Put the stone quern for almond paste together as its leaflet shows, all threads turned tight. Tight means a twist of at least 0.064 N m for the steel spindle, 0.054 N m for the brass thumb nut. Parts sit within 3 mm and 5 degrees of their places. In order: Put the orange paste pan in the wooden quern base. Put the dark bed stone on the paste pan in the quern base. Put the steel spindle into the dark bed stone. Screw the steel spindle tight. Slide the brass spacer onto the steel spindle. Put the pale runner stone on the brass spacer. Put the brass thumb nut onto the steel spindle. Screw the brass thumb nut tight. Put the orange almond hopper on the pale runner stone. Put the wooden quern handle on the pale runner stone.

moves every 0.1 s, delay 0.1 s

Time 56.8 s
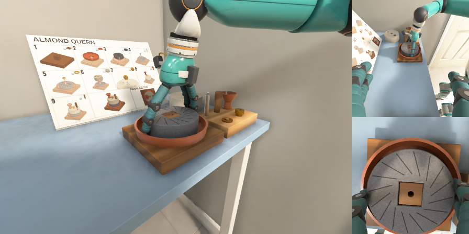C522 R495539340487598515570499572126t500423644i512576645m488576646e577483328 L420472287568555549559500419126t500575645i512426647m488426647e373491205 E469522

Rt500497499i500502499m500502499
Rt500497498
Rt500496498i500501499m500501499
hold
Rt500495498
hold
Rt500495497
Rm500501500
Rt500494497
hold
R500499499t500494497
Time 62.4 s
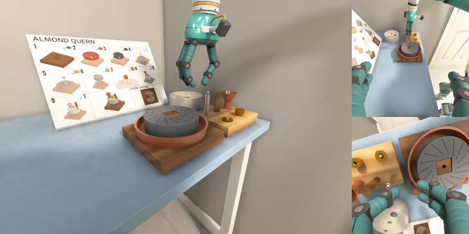C522 R512519356496600505416499446024t500476644i512517645m488518646e584468326 L420472287568555549559500419126t500575645i512426647m488426647e372490205 E469522

R508502508501456497500t500500501i500505501m500504501
R509502508501456497500m500504501
R509502508500455497500t500497502i500505502
R508503509500455497500
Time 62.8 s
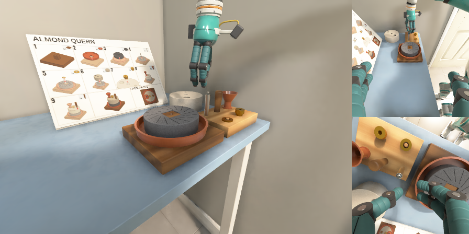C522 R516519359498600503466502406024t500478645i512519646m488519646e584468326 L420472287568555549559500419126t500575645i512426647m488426647e372490205 E469522

R508504508500456498500
R508504508500457498500e500498500
R508504507500461498500
R506505506500471499500
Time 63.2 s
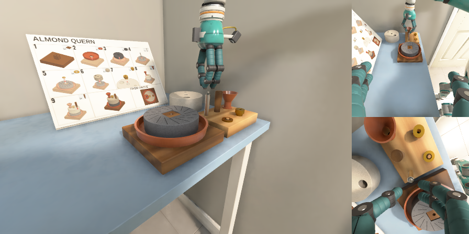C522 R519521362500600501523501403026t500478645i512521647m488521646e584468326 L420472287568555549559500419126t500575645i512426647m488426647e372490205 E469522

R504506504500482499500
R501504502500491499500
hold
hold
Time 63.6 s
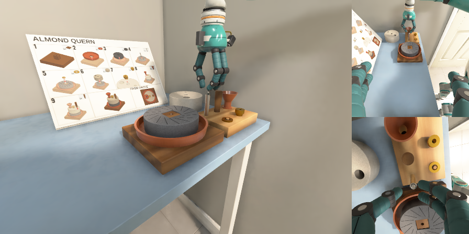C522 R521522364501600500551500414026t500478645i512521647m488521646e584469326 L420472287568555549559500419126t500575645i512426647m488426647e372490205 E469522

hold
R501506499
R501512499
R500515499
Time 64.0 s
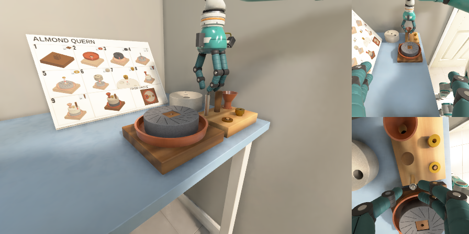C522 R521524364501600500551500414026t500478645i512521647m488521646e584469326 L420472287568555549559500419126t500575645i512426647m488426647e373490205 E469522

R500514500
R500513500
R500511500
R500506500
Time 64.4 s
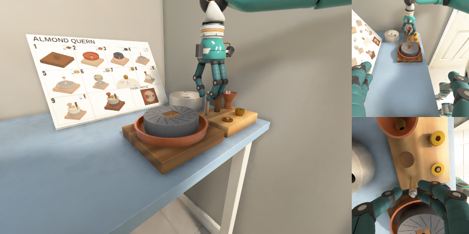C522 R521530364502600500551500414026t500478645i512521647m488521646e585472326 L420472287568555549559500419126t500575645i512426647m488426647e372490205 E469522

R500502500500500501500
hold
Rt500505500i500494500m500496500
hold
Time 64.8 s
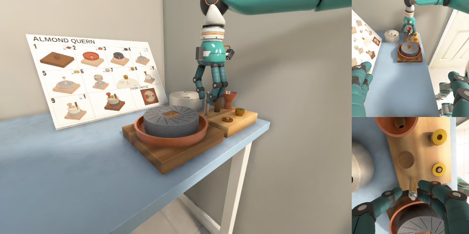C522 R521531364501600500551500414026t500478645i512521647m488521646e585473326 L420472287568555549559500419126t500575645i512426647m488426647e372490205 E469522

Rt500505500i500494500m500495500
Rt500505500i500494500m500495500
Rt500505500i500494500m500496500
Rt500505500i500494500m500495500
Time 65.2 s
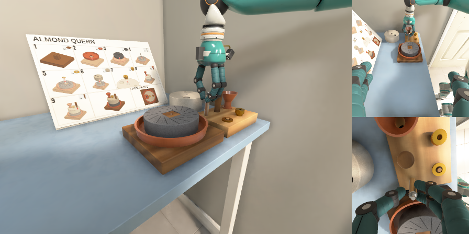C522 R521531364501600500551500414013t500484645i512514647m488515646e585472326 L420472287568555549559500419126t500575645i512426647m488426647e372490205 E469522

Rt500505500i500494500m500495500
Rt500505500i500494499m500495500
Rt500501500i500497499m500499500
Rt500505498i500496498m500497498
Rt500510495i500493496m500493496
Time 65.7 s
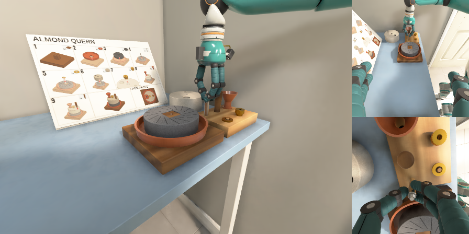C522 R521531364501600500551500414005t500488646i512508647m488512647e585472326 L420472287568555549559500419126t500575645i512426647m488426647e372490205 E469522

Rt500513494i500491496m500490496
Rm500490496
Ri500494498m500489496
Ri500496499m500488496
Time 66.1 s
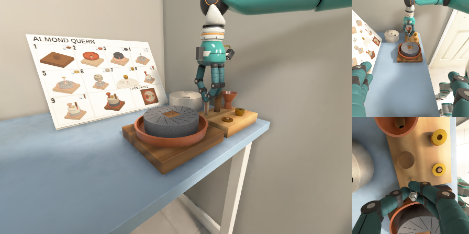C522 R521531364501600500551500414000t500491645i512504645m488512646e585473326 L420472287568555549559500419126t500575645i512426647m488426647e372490205 E469522

Rt500511495m500488495
Rt500509496i500499500m500489496
R500497500t500507497i500501500m500490496
R500492500
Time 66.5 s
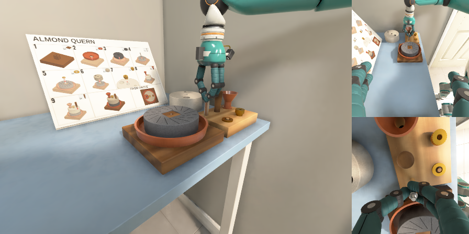C522 R521531364501600500551500414000t500491645i512503645m488511646e585473326 L420472287568555549559500419126t500575645i512426647m488426647e372490205 E469522

R498486499500499500500
R495481496500496500500
R489475490500491499500t500508496i500499500
R480468482500484499500t500509496i500498500m500489496
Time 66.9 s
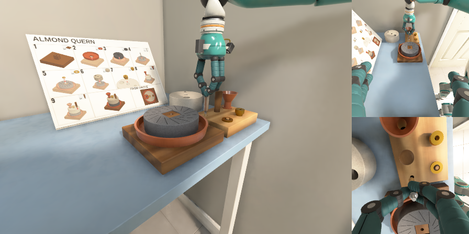C522 R520526363501600500554500416000t500491645i512504645m488511646e584471326 L420472287568555549559500419126t500575645i512426647m488426647e372490205 E469522

R471469475500477500500t500510495i500497499m500488495
R466477471500473500500t500511495m500487495e477494508
R463488468500471500500e475498508
R461496467500470500500m500487494e472503508
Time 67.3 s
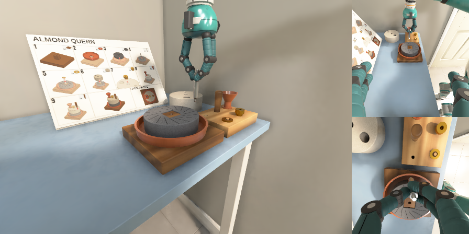C522 R509514353501600501577500436000t500491645i512503645m488511647e577468329 L420472287568555549559500419126t500575645i512426647m488426647e373490205 E469522

R467503471499474500500e473506507
R477507480499482500500
R488507490500490500500
R495503496
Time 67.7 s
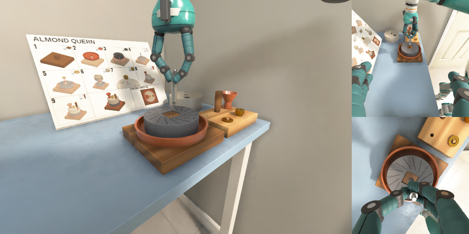C522 R495515342501600500595499469000t500491645i512503645m488511646e567470332 L420472287568555549559500419126t500575645i512426647m488426647e373491205 E469522

hold
R500500500
hold
R501501501499500500500i500499500m500487494
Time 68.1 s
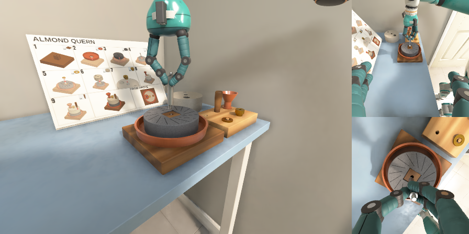C522 R494516341501600501596499472000t500491645i512503645m488511646e566470332 L420472287568555549559500419126t500575645i512426647m488426647e373490205 E469522

R500503501498499499500
R500505501497498498500
R500505501497498497500
R500504501498499498500
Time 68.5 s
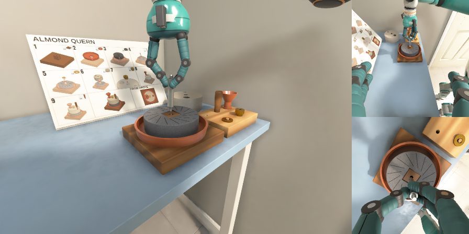C522 R494517341503600497596496474000t500491645i512504646m488511646e565471332 L420472287568555549559500419126t500575645i512426647m488426647e373490205 E469522

hold
hold
hold
R500502500500500499500
R500503500501500498500
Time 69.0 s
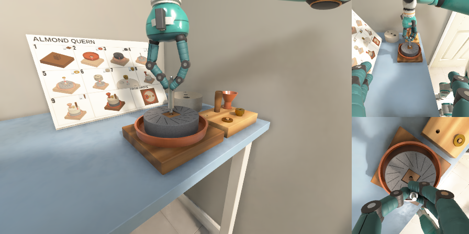C522 R494518341504600496596495474000t500491645i512504646m488511646e564472332 L420472287568555549559500419126t500575645i512426647m488426647e373490205 E469522

R499504500
R500504500
R500505500m500486494
R500505500
